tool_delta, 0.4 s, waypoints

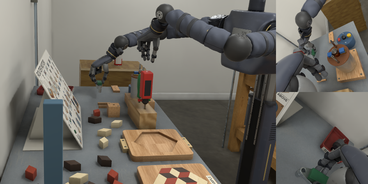R -168 424 1594, 0 100 0, -98 0 -19, 18, tips 15 29 124, 24 61 125, 6 62 125, -9 41 57, -21 40 52. L 67 251 1380, 1 100 0, 53 0 -85, 29, tips 15 -25 125, 24 -69 126, 6 -69 126, -10 -40 66, -21 -39 60. Base. Camera 509, 2 28 96, 100 -7 0

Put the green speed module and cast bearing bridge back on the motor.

R535446425500500500485t501511497i499494498m500495498r499501499l500501499 L500500500500500500499t500500500i500500500m500500500r500500500l501500500 B500500500
